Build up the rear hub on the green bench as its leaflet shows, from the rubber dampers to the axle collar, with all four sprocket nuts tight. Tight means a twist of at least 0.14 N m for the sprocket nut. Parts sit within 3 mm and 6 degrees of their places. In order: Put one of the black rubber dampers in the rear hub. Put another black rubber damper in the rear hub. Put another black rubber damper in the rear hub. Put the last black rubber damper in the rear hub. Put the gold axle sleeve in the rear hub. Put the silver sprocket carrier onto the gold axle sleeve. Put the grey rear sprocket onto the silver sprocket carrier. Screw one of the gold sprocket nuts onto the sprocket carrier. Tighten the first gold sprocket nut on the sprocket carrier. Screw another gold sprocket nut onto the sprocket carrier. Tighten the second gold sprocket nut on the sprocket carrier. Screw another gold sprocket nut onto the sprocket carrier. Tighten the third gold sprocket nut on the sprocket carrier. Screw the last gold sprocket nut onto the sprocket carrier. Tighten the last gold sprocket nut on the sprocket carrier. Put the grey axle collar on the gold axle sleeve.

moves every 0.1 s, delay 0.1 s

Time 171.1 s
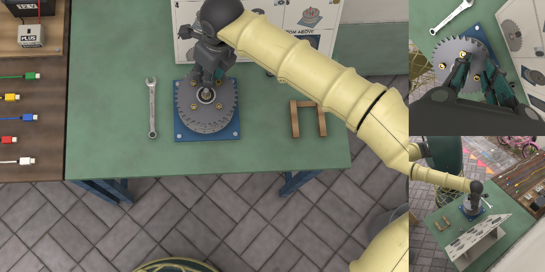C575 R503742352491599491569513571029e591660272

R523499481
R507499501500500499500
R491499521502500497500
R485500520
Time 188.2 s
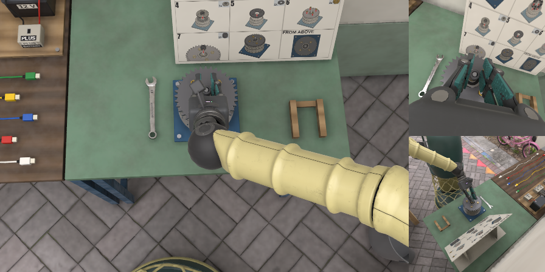C575 R500735343497564576600500504022e588632247

R499507500
hold
hold
R500500500
hold
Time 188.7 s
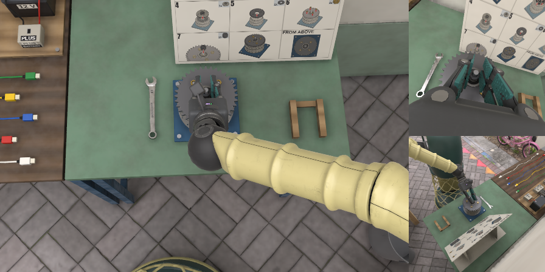C575 R500737343496564576600500504022e588633249

hold
R500500500500500500517
hold
hold
hold
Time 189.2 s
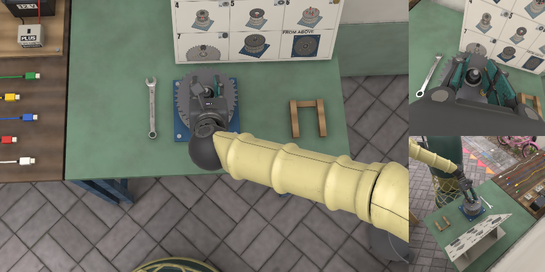C575 R500737343496564576600500504039e588633249

hold
hold
R500493497500500500508
R500484494500500500531
R500470489
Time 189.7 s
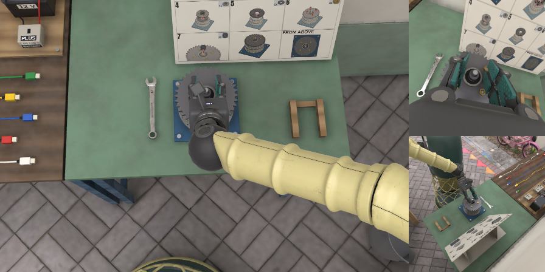C575 R500735342496564576600500504051e589632248

R500459485500500500530
R500454483
R500455484500500500519
R500467489
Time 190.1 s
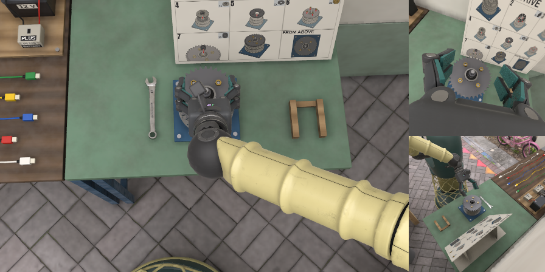C575 R500715335496564577600500505101e590622230

R500480493
R500491498
hold
hold
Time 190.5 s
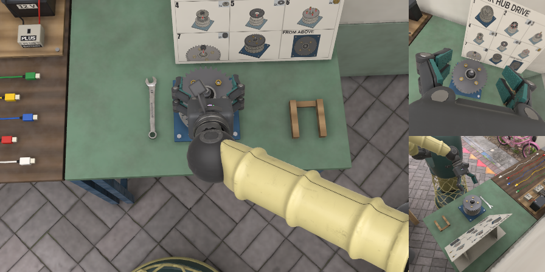C575 R500710333496564577600500505100e590620225

R499500500
hold
hold
hold
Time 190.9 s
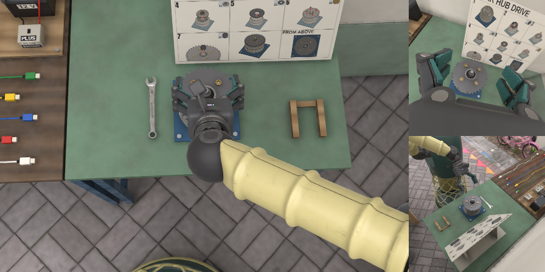C575 R500710333496564577600500505100e590620225

hold
hold
hold
hold
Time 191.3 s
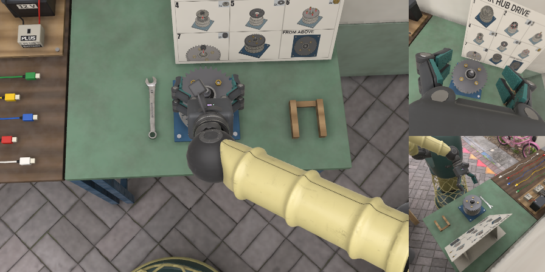C575 R500710333496564577600500505100e590620225

done
